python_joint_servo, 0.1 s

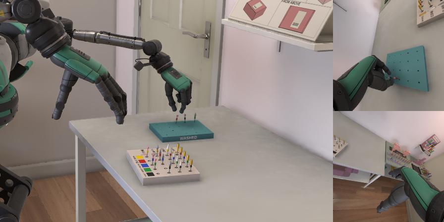R joints 69 130 -32 123 119 -65 9, 370 -418 294, 0 0 -100, 100 0 0, 96, tips 15 -12 123, 21 106 124, 4 106 125, -13 107 122, -28 104 102. L joints 109 69 -100 89 96 -48 -25, 618 354 72, 10 16 -98, -77 64 3, 5, tips 15 -32 125, 15 -61 126, 6 -43 74, -10 -40 66, -21 -39 59. Torso joints 160. Camera 438 -1421 614, 8 95 -30, 100 -7 4
right.servo_j([1.208, 2.264, -0.555, 2.154, 2.084, -1.130, 0.158])
right.gripper.move(0.096)
right.move_thumb(0.015, -0.012, 0.123)
right.move_index(0.021, 0.106, 0.124)
right.move_middle(0.004, 0.106, 0.125)
right.move_ring(-0.013, 0.107, 0.122)
right.move_little(-0.028, 0.104, 0.102)
left.servo_j([1.897, 1.203, -1.738, 1.553, 1.676, -0.845, -0.441])
left.gripper.move(0.005)
left.move_thumb(0.015, -0.032, 0.125)
left.move_index(0.015, -0.061, 0.126)
left.move_middle(0.006, -0.043, 0.074)
left.move_ring(-0.010, -0.040, 0.066)
left.move_little(-0.021, -0.039, 0.059)
torso.move(0.160)

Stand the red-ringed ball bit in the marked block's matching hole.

left.servo_j([1.899, 1.203, -1.739, 1.555, 1.669, -0.845, -0.436])
left.move_thumb(0.015, -0.033, 0.125)
left.move_index(0.015, -0.060, 0.126)
left.move_middle(0.006, -0.043, 0.073)
left.move_ring(-0.010, -0.040, 0.065)
